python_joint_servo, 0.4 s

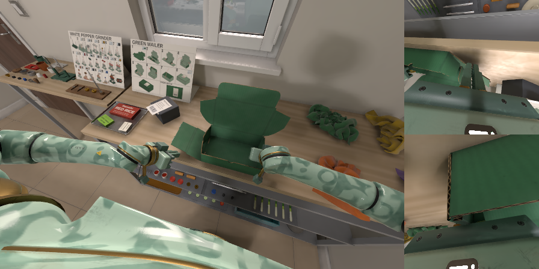R joints 58 34 -86 107 47 -90 108, 492 -127 29, 58 0 -81, 1 100 0, 9. L joints 47 71 -87 134 22 -51 84, 374 214 59, 59 -34 -73, 40 91 -10, 4. Torso joints 384. Base. Head 17 52. Camera 122 23 564, 59 18 -78, 29 -96 0
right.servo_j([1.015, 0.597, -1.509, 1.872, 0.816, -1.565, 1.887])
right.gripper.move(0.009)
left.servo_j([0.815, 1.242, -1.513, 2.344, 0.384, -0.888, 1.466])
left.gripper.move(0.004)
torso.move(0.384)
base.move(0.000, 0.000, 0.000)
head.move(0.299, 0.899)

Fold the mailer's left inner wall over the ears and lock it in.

right.servo_j([1.001, 0.592, -1.518, 1.862, 0.763, -1.554, 1.904])
right.gripper.move(0.000)
left.servo_j([0.464, 1.174, -1.384, 2.242, -0.225, -0.997, 2.253])
left.gripper.move(0.000)
head.move(0.296, 0.899)
